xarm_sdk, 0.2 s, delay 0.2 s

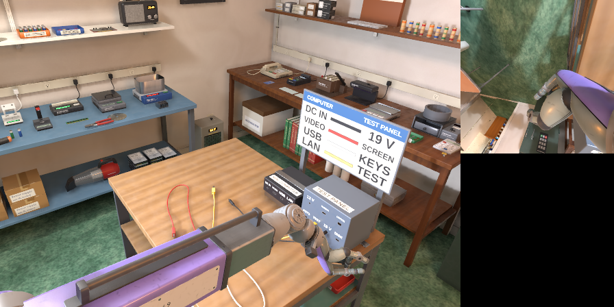R 773 -91 148, 73 -69 -2, -1 3 -100, 9, tips 15 28 122, 15 67 123, 7 36 87, -8 31 78, -18 32 70. Base. Camera 139 -374 825, 51 70 -50, 81 -58 2
arm.set_servo_cartesian([773.5, -91.1, 148.0, -91.4, 0.7, -133.3])
arm.set_gripper_position(84)
arm.move_thumb(15.5, 27.7, 121.6)
arm.move_index(15.2, 67.4, 122.7)
arm.move_middle(6.7, 36.2, 86.7)
arm.move_ring(-8.5, 31.4, 78.2)
arm.move_little(-18.3, 32.2, 70.2)
base.move(0.0, 0.0, 0.0)

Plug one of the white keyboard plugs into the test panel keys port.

arm.set_servo_cartesian([773.6, -87.6, 148.2, -91.3, 0.6, -133.3])
arm.set_gripper_position(82)
arm.move_thumb(15.4, 27.8, 121.6)
arm.move_index(16.0, 67.4, 123.1)
arm.move_middle(6.7, 36.3, 86.8)
arm.move_ring(-8.5, 31.3, 77.9)
arm.move_little(-17.9, 32.5, 70.1)
base.move(-1.4, -25.8, 3.3)
